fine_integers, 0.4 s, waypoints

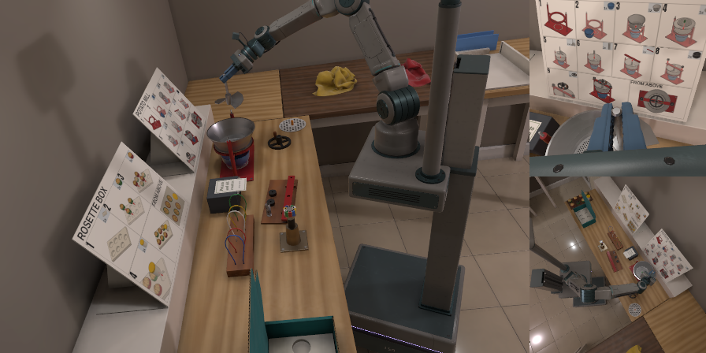R 723 -6 353, 63 57 -53, 68 -74 1, 9. Base. Camera -164 1330 995, 41 -71 -58, -90 -42 -13
72269,-564,35302,-23104,-9084,-12829,894,0,0,0

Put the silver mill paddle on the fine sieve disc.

70005,5509,28975,-22415,-9931,-12502,0,-6,-1,-5
